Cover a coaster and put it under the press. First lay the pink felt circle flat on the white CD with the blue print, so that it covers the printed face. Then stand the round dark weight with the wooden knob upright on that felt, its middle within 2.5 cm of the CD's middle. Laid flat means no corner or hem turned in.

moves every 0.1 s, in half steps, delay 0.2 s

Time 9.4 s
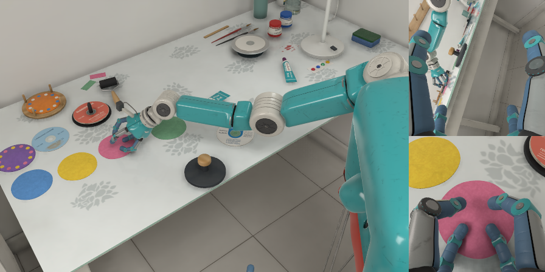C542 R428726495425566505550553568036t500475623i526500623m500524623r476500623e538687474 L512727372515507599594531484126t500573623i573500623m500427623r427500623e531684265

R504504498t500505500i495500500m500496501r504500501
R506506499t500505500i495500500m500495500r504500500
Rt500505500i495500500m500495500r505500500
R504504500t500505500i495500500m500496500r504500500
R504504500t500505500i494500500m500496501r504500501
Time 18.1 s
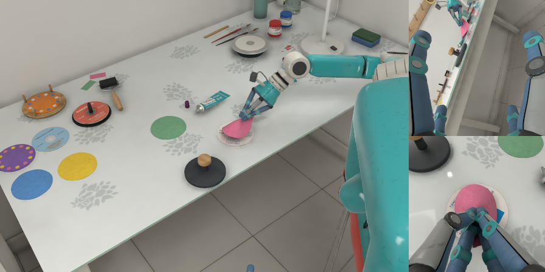C542 R524715507429566475520553582000t500495625i505500627m500508628r492500628e634684517 L512727372515507599594531484126t500573623i573500623m500427623r427500623e531684265

R496542500
R506534501
R504516500
R502512500
R502514500
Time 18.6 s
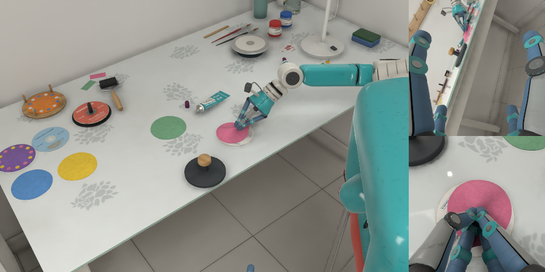C542 R522724507429566475520553582000t500495625i505500627m500508628r492500628e631688515 L512727372515507599594531484126t500573623i573500623m500427623r427500623e531684265

hold
R502502500
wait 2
R498498500
R494496497t500506495i487500493m500483492r516500492
R492494497t500490498i507500497m500503497r497500497
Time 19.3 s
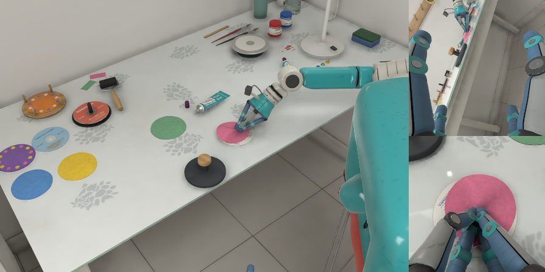C542 R522726507429566475520553582000t500495625i505500627m500508628r492500628e632689515 L512727372515507599594531484126t500573623i573500623m500427623r427500623e531684265

R491492495t500477499i524500497m500521496r479500498
R492492497i527500498m500525496r475500496
R494492497t500482500i523500498m500528493r472500494
Ri513500498m500516496r483500495
Rm500511497r487500496
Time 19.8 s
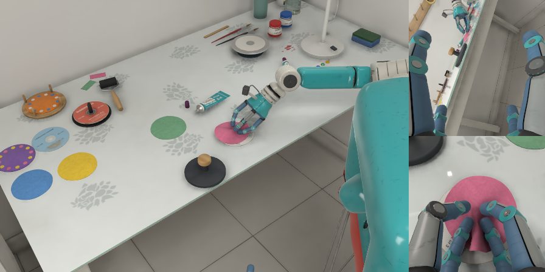C542 R520725506429566475520553582030t500476624i520500625m500520625r481500626e630689515 L512727372515507599594531484126t500573623i573500623m500427623r427500623e531684265

Rm500508500r490500499
Rm500508501r491500501
Rm500507502r492500502
R502500498498500500500r492500503
R505500492m500506503
R505500491r493500503
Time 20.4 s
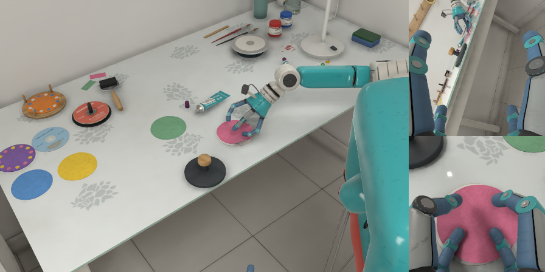C542 R519724506429566475520553583052t500468623i533500623m500533620r467500620e629689516 L512727372515507599594531484126t500573623i573500623m500427623r427500623e531684265

R505498494m500505503r494500503
R502490498
R502480498m500503502r496500502
R502462498m500501501r499500501
R502440500m500496499r504500499
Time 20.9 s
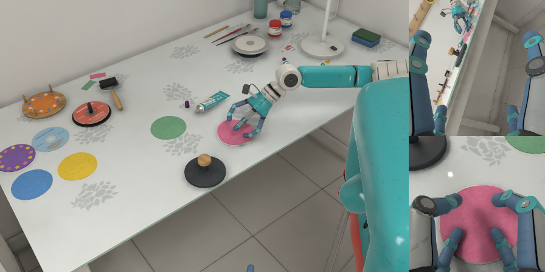C542 R520723504429566475520553582055t500468623i533500623m500537624r463500623e630689516 L512727372515507599594531484126t500573623i573500623m500427623r427500623e531684265

R500442500m500495499r506500499
hold
R500490500
hold
hold
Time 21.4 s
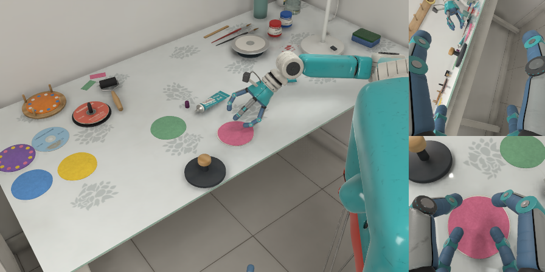C542 R520712504429566475520553582053t500468623i533500623m500534624r466500623e630684518 L512727372515507599594531484126t500573623i573500623m500427623r427500623e531684265

R497470492502498498500t500492500i508500500m500507500r493500500
R490442479503498494500t500491500i509500500m500508500r492500500
R477432457503496492500
R461434437505496491500r496500500
R453452420506496487500
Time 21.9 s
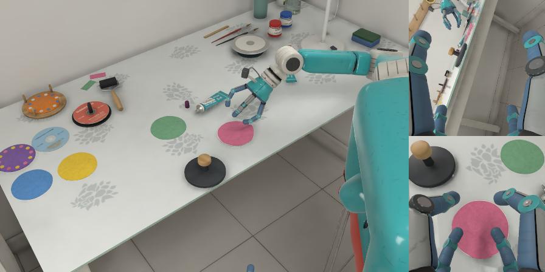C542 R519706502430567475520552583062t500462624i537500623m500538624r463500623e627681521 L512727372515507599594531484126t500573623i573500623m500427623r427500623e531684265

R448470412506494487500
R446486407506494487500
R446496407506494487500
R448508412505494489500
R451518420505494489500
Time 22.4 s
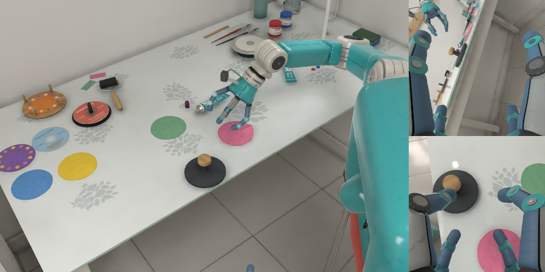C542 R506696482440576475522546586069t500459623i541500623m500541624r459500623e600675526 L512727372515507599594531484126t500573623i573500623m500427623r427500623e531684265

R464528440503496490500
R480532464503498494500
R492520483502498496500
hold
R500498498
